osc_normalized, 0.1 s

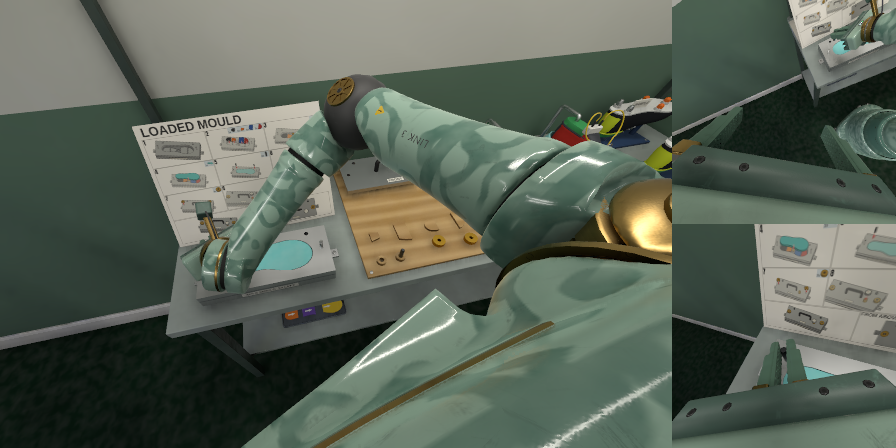R 537 -21 104, 81 8 -58, 10 -100 1, 9. L 365 324 399, 53 -20 -83, -77 -53 -36, 110. Base. Head -37 52. Camera 109 -45 590, 49 -37 -79, -60 -80 0

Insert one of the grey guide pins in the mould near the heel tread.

[0.030, -0.011, -0.065, 0.000, 0.000, 0.000, 1.00, 0.000, 0.000, 0.000, 0.000, 0.000, 0.000, -1.00, 0.000, 0.000, 0.000, 0.000, 0.000]
